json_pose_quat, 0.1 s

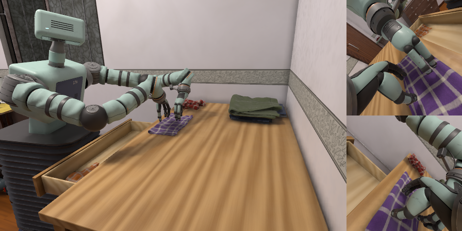R 566 100 820, 0 1 -100, 23 97 1, 48, tips 13 9 104, 17 70 105, 3 70 105. L 642 117 821, 0 -2 -100, 6 100 -2, 48, tips 12 -9 104, 18 -70 105, 3 -70 105. Base. Camera 843 -876 1160, -22 93 -31, 98 21 -4
{"right": {"position": [0.566, 0.100, 0.820], "rotation": [0.002, -0.114, -0.993, -0.005], "gripper": 0.048, "thumb": [0.013, 0.009, 0.104], "index": [0.017, 0.070, 0.105], "middle": [0.003, 0.070, 0.105]}, "left": {"position": [0.642, 0.117, 0.821], "rotation": [0.000, 0.029, 1.000, -0.009], "gripper": 0.048, "thumb": [0.012, -0.009, 0.104], "index": [0.018, -0.070, 0.105], "middle": [0.003, -0.070, 0.105]}, "base": [0.000, 0.000, 0.000]}

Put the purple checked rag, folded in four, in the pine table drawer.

{"right": {"position": [0.568, 0.112, 0.805], "rotation": [0.000, -0.080, -0.997, -0.008], "middle": [0.004, 0.069, 0.105]}, "left": {"position": [0.642, 0.104, 0.806], "rotation": [-0.001, 0.067, 0.998, -0.009]}}
